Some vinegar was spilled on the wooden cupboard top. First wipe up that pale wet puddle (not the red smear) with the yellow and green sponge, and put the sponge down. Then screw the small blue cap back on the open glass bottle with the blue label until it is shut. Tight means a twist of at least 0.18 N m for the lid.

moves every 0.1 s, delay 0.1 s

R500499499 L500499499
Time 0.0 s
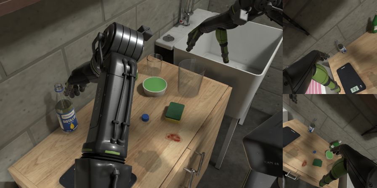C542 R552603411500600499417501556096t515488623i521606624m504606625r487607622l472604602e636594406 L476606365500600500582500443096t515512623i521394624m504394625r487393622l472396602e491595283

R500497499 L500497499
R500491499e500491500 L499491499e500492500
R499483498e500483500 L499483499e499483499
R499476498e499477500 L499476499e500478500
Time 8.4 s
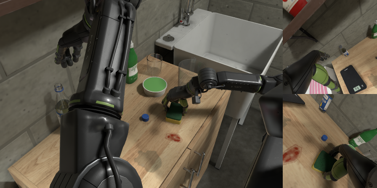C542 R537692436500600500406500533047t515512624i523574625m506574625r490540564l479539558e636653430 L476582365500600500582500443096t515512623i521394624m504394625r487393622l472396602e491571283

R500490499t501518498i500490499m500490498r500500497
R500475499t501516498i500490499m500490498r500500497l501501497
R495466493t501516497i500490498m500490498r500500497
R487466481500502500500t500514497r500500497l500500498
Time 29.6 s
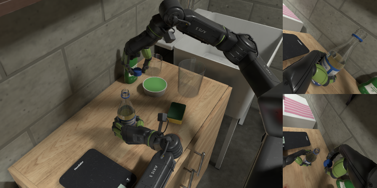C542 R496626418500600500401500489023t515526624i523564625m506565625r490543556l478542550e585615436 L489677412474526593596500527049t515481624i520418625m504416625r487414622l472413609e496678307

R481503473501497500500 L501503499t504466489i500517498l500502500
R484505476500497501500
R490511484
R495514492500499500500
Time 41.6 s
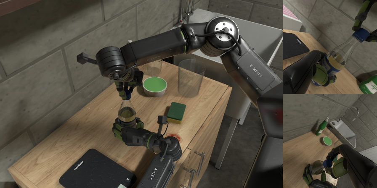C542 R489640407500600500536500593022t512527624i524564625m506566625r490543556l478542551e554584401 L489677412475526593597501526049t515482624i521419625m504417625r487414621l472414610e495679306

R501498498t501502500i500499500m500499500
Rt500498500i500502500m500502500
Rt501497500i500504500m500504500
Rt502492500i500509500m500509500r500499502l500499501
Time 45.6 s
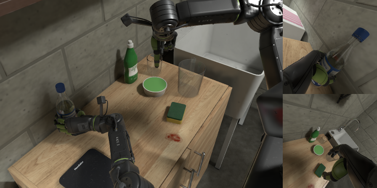C542 R516619428500600500512500599060t515509624i524584626m506584626r490540566l478539559e590573415 L430678420440525576579502562049t515482624i520419625m504417625r487415621l472414609e500658328

Lt504465490l500503501
L501498498
hold
Ll500501500
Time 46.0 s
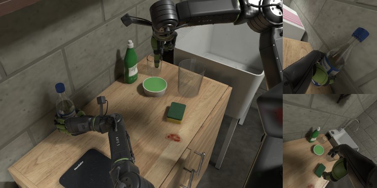C542 R516619428500600500512500599060t515509624i524584626m506584626r490540566l478539559e590573415 L430678420440526576579502562049t515482624i520419625m504417625r487415621l472415609e500658328

R500498498
hold
hold
hold
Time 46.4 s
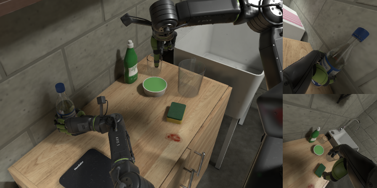C542 R516619428500600500512500599060t515509624i524584626m506584626r490540566l478539559e589573415 L430678420440526576579502562049t515482624i520419625m504417625r487415621l472414609e500658328

L501499498
L501501498
L501502498
L501497498
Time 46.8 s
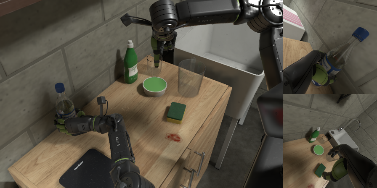C542 R516619428500600500512500599060t515509624i524584626m506584626r490540566l478539559e589573415 L429678420440525576579502562049t516482624i521418625m504417625r487415621l472414609e500658328

hold
hold
Lt502465490i500516498r501506499l500502500
hold
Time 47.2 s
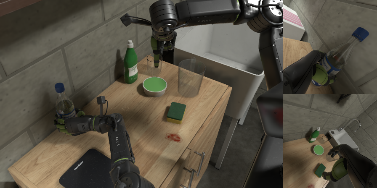C542 R516619428500600500512500599060t515509624i524584626m506584626r490540566l478539559e589573415 L430678420440526576579502562049t516482624i520419625m504417625r487415621l472414609e500658328

hold
L501498498t501471493i500513499m501509499r501504500
L501500498t500489499i500505500m500503500r500502500l500501500
Lt500501500i500499500m500499500r500499500l500499500
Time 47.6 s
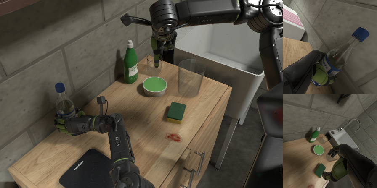C542 R516619428500600500512500599060t515509624i524584626m506584626r490540566l478539559e589573415 L430678420440525576579502562050t515483624i521419625m504417625r488415621l472415609e500658328

Lt500502500i500497500m500497500r500497500
Lt500504500i500495500m500495500r500495500l499493499
L501500498t500519500i500485500m500485500r500487500l500488497
Lt500523500i500483500m500482500r500486500l500487495
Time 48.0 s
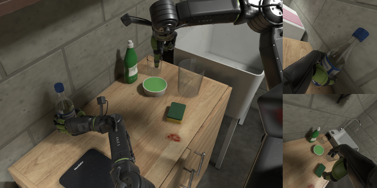C542 R516619428500600500512500599060t515509624i524584626m506584626r490540566l478539559e589573415 L430678420440526576579502562066t515491625i521410626m504409626r487408621l471407608e500658328

Lt500516499i500487499m500490499r500491500l501494497
Lt500505499i500499499m500499499r500499500
Li500502500m500503500l501501501
L501499498i501501499l500502501
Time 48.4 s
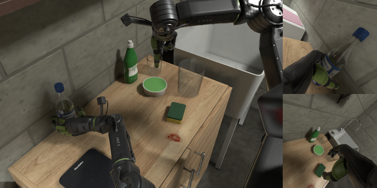C542 R516619428500600500512500599060t515509624i524584626m506584626r490540566l478539559e589573415 L430678420440526576579502562090t516506624i520402627m504400625r487400621l472400605e500658328

L503497497501500500500i501498498l500501501
L508493491i501497497l500499500
L513488483i500495496e479509477
L515486477i500497497e478511473
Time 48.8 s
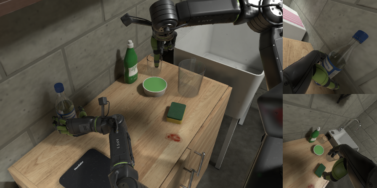C542 R516619428500600500512500599060t515509624i524584626m506584626r490540566l478539559e589573415 L433676417440525576579501562090t516506624i521401625m504401625r487400621l473401605e495661322

L516484476i500499500
L517480476i500501502
L518474476500500500500
L518470476i500502501
